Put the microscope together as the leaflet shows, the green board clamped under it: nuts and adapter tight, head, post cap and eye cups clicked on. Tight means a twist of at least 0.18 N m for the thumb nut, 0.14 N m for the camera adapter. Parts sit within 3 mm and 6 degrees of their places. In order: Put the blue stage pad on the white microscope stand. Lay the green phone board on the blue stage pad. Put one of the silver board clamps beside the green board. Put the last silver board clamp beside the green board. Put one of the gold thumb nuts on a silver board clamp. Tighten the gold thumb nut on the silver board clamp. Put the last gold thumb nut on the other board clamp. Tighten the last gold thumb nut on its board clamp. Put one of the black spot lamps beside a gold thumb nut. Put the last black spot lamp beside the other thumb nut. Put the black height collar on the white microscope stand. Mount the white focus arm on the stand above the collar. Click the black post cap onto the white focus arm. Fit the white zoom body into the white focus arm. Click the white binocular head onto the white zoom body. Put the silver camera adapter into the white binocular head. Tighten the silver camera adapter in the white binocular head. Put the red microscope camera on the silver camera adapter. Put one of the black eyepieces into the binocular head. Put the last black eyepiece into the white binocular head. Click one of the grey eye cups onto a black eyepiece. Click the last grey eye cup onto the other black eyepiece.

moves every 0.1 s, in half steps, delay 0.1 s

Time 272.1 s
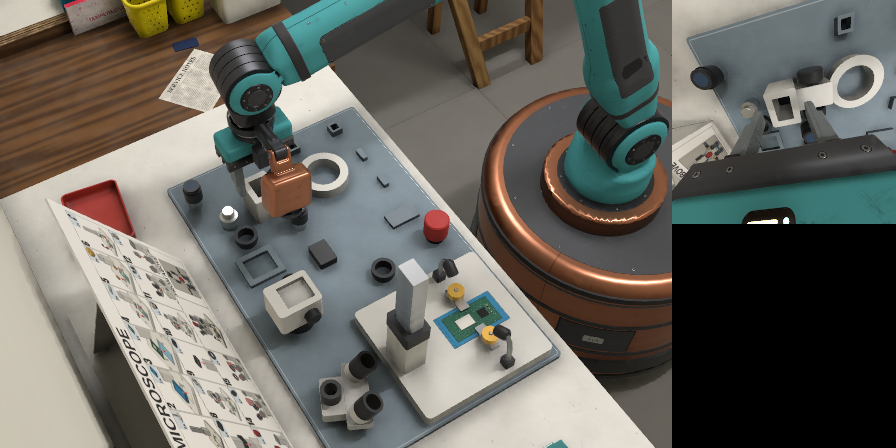C553 R465781475500600501585500552053

R502522504
R502520502
hold
R502504500
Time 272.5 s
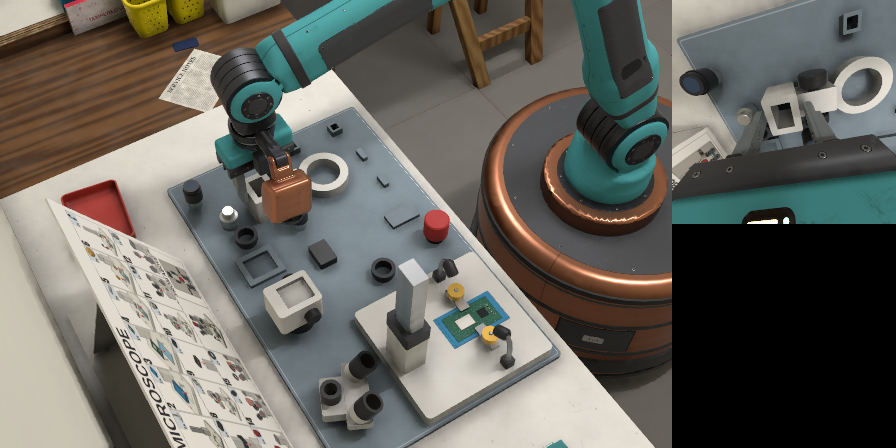C553 R465785476500600501586500552053

hold
hold
R502496500500500500460
R502498500500500500460
